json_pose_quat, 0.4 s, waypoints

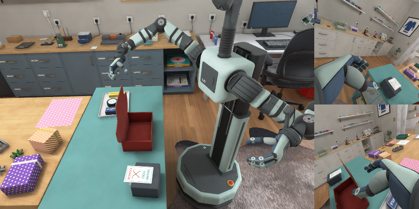R 563 -199 292, -19 86 -47, 98 18 -8, 61, tips 13 2 105, 20 75 106, 5 76 105, -8 34 55. L 277 474 289, 76 -56 -33, -55 -83 14, 53, tips 13 -6 105, 18 -72 106, 3 -72 105, -10 -73 102. Base. Camera 679 749 788, -26 -75 -60, -94 35 -4
{"right": {"position": [0.563, -0.199, 0.292], "rotation": [0.417, -0.565, -0.644, -0.303], "gripper": 0.061, "thumb": [0.013, 0.002, 0.105], "index": [0.020, 0.075, 0.106], "middle": [0.005, 0.076, 0.105], "ring": [-0.008, 0.034, 0.055]}, "left": {"position": [0.277, 0.474, 0.289], "rotation": [0.222, 0.791, -0.195, 0.535], "gripper": 0.053, "thumb": [0.013, -0.006, 0.105], "index": [0.018, -0.072, 0.106], "middle": [0.003, -0.072, 0.105], "ring": [-0.010, -0.073, 0.102]}, "base": [0.000, 0.000, 0.000]}

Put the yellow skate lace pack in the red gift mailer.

{"right": {"position": [0.565, -0.236, 0.259], "rotation": [0.345, -0.540, -0.740, -0.205], "gripper": 0.050, "thumb": [0.013, 0.005, 0.105], "index": [0.021, 0.073, 0.105], "middle": [0.005, 0.073, 0.105], "ring": [-0.008, 0.034, 0.056]}, "left": {"position": [0.303, 0.452, 0.277], "rotation": [0.231, 0.797, -0.244, 0.502], "gripper": 0.039, "thumb": [0.013, -0.010, 0.105], "index": [0.018, -0.064, 0.106], "middle": [0.003, -0.065, 0.105], "ring": [-0.010, -0.066, 0.102]}}
